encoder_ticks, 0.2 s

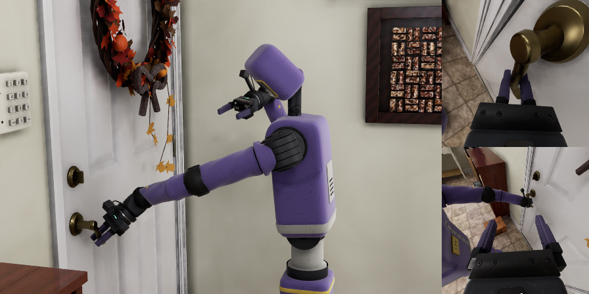R joints 36 62 21 137 -64 70 -6, 270 -136 1203, 45 85 -27, 89 -44 12, 68. L joints 74 11 -90 36 26 -54 -57, 580 182 867, 65 42 -63, 75 -47 46, 16. Torso joints 361. Camera -319 1789 1446, 30 -94 -17, -95 -30 -2
2462,2757,2291,3607,1321,2844,1984,68,2889,2171,1021,2454,2347,1430,1400,16,361

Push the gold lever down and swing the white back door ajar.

2465,2759,2288,3608,1322,2843,1986,68,2882,2197,1021,2486,2341,1419,1423,0,361
